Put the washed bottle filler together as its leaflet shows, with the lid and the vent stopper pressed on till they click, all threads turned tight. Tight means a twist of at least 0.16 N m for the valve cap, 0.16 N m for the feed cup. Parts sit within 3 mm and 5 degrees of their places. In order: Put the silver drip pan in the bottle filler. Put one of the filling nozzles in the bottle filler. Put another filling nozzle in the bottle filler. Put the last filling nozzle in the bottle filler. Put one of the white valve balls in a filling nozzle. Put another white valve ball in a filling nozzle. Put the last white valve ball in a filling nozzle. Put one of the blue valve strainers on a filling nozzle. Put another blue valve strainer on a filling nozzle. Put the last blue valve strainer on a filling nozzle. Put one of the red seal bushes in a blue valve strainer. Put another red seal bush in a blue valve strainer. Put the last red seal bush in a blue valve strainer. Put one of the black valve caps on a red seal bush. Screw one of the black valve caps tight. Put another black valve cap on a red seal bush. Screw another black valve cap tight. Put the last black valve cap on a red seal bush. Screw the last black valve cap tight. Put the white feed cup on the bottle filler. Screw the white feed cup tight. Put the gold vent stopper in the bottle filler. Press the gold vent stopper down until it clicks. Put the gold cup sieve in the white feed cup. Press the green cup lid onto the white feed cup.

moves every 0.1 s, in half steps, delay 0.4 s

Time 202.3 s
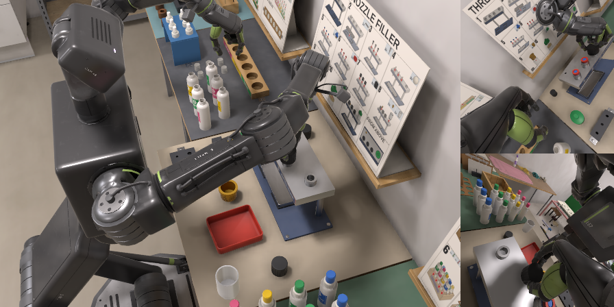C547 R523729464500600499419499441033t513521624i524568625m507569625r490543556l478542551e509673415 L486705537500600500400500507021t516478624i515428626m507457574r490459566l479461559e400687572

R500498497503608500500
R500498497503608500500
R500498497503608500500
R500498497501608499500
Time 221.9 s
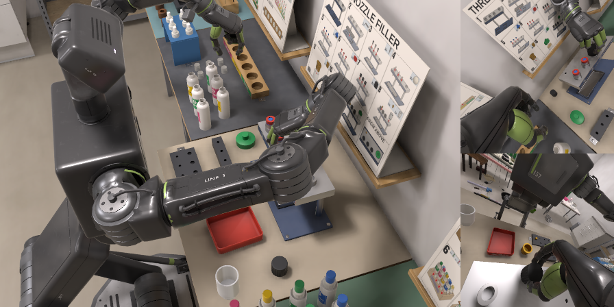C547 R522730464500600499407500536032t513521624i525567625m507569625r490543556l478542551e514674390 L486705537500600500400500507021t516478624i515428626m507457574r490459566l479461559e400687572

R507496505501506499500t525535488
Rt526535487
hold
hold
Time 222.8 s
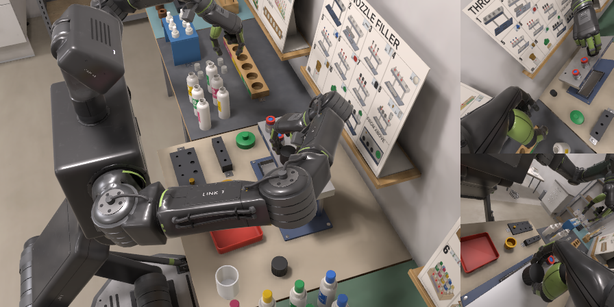C547 R522730464499600500427499568030t504522623i526565625m508570625r490543556l478542551e514672383 L486705537500600500400500507022t515479624i515427626m506457575r490459566l479461559e400687572

Lt500510497i504492498m501465506
Lt500504499m501483500
Lm500492500
hold
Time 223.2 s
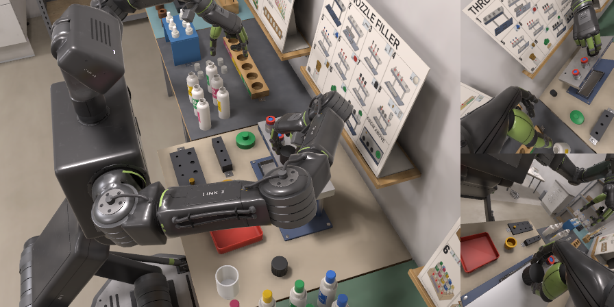C547 R522730464499600500426500568030t505522623i526565625m508569625r490543556l478542551e514672383 L486705537500600500400500507082t515506625i520399626m505419623r490459566l479461559e400687572

Rt518530491i496485494m498481492 L501500499t500492501i500504501m500506500
R505496503503508497500t509511499i498494499m499493498 L513516496499496501500t500488501i500512501m500512500
Rt500499500i500501500m500501500 L530536492497492500500t500485501i500513501m500512500
Rt501497500i500504500m500503500 L550558490496486498500t500487500i500511500m500512500
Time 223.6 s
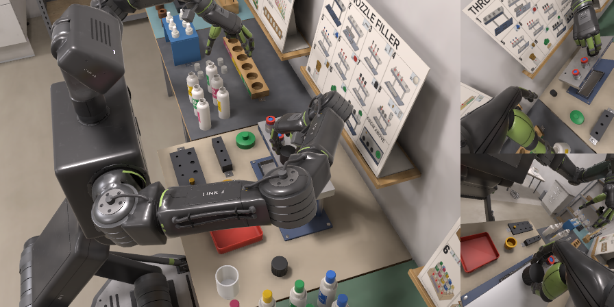C547 R522730464499600500426500568030t505522623i526565625m508569625r490543556l478542551e514672383 L486705537500600500400500507096t515512623i524394624m506394625r490459566l479461559e400687572

R505492503t501495500i500505500m500505500 L563574487494482500500t500487500i500510500m500512500
R503476497501500499500t506492500i499510500m499509500r500498503l500500502 L567582485494478500500t500494500i500510500m500512500e554514503
R500456492501492499500t507496501i498511500m499505500r500498506l501498505 L569582484493478498500t500494500i500509500m500505500
R500456479501470501500t507499501i497507500m499501500r500498506l500499503 L568580483495478497500t500496500i500504500m500505500
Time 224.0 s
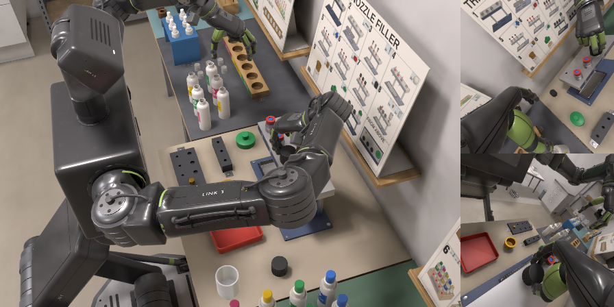C547 R522730464500600500427500569033t504520623i527566625m508571626r490543556l478542551e514672382 L491710536500600498400500503076t515498624i523407626m506406625r490459566l479461559e404688573

R502468469501446501500t505502501i498501500r500500502l501498505 L567582485495478497500t500499500i500500499m500501500
R503480465501434501500t503502500i499498500r500500502 L573582489495478497500t500494500i500502500m500505500r500500499l500500499
R502484463499430501500r500500502 L577582490495478497500t500499500i500501500m500501500r500501500l501500500
R502486463499430501500t501501500l500500502 L578578492495478497500t500495500i500504500m500503500r500500499l500500499
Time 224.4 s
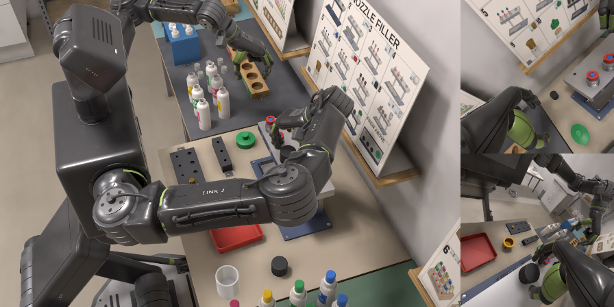C547 R523723463500600501422499562049t511514624i525579625m507578626r490540561l478540555e513669383 L507731533501600493401499485053t515487624i523420626m506418625r490459566l479461559e417692572

R501486462499430501500r500500502 L581574492493480495500t500502500i501500500m500499500r500500501l500500501e573534470
R501488462499430501500r500500502 L581570492495480494500i500499500
R502488460499430501500e493486528 L578566494496480496500
R502488460499432501500r500500501e490472525 L558560496497484497500t500501500
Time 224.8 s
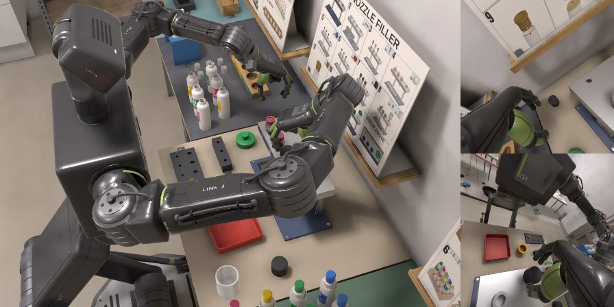C547 R524720456499600501403499523046t514516624i524577625m507577625r490540564l479539558e514671390 L522746531503599489404499472048t515484624i523421626m506421625r490460566l479461559e431701568

R501488462499432501500e483452523 L538552498499490499500
R499490463499432501500e476440521 L517530498
R501488462500430500500e477442513 L504508499500498497500
R499488460500432500500e482456500
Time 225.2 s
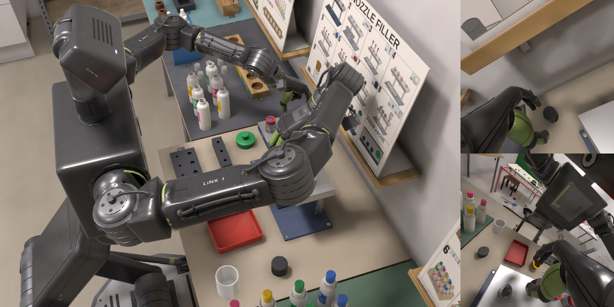C547 R525718448498600500404498473045t515517624i524577625m507577625r490540566l479539560e512667395 L539762530506599485409500459050t515486624i523421625m506421625r490460566l479461560e445708561

R499488460500432500500e487468488
R502490460500432500500e484466482
R502490460500432500500e479458479
R501488462500432500500e472450477
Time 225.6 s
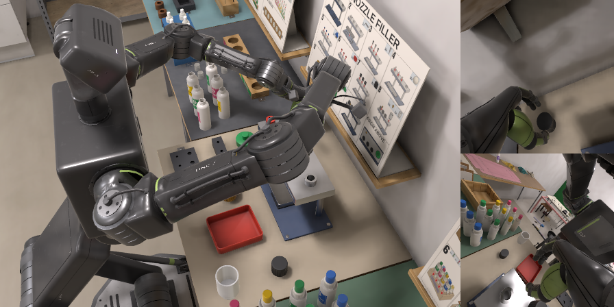C547 R525716441499600499430498429045t515517624i524577625m507577625r490540566l479539560e508656397 L543768530508598484410500456050t515486624i523420625m506421625r490460566l479461560e446710559

R499488460500432500500e475456466
R499488460500432500500e481472452
R501490459500432500500e485482441
R501490459500432500500
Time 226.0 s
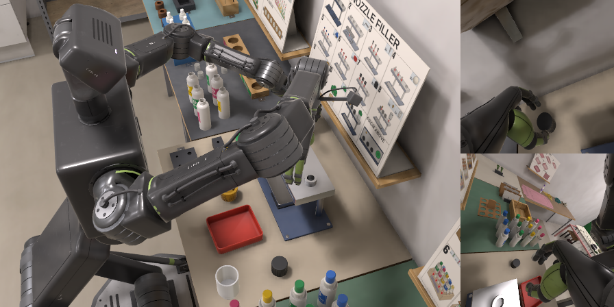C547 R526713432500600499480499402045t515517624i524577625m507577625r490540566l479539560e503646391 L543768530508598484410500456050t515486624i523420625m506421625r490460566l479461560e446710559

R499490460501432501500
R498490462501432501500
R499490460500432500500
R499490460500432500500e473510409
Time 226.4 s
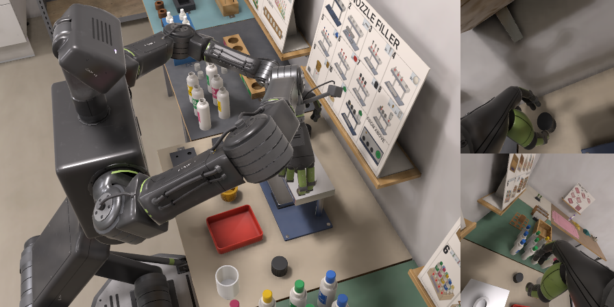C547 R526712425501600499524498403045t515517624i524577625m507577625r490540566l479539560e499641379 L543768530508598484410500456050t515486624i523420625m506421625r490460566l479461560e446710559

R498490462501432501500e471526402
R498490462501432501500e470544395
R499490460501432501500e462554394
R499490460500432500500
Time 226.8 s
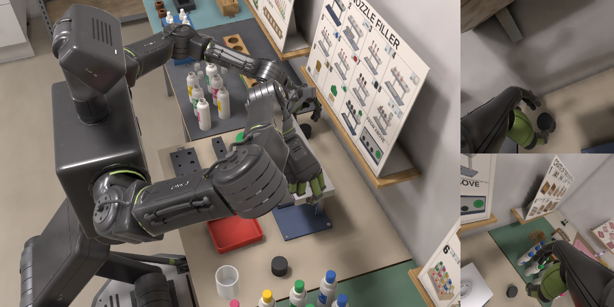C547 R526710416501600499569499428045t515517624i524577625m507577625r490540566l479539560e494643360 L543767530508598484410500456050t515486624i523420625m506421625r490460566l479461560e446710559

R499490460500432500500
R498490462500432500500
R498490462499430501500
R498490462499432501500
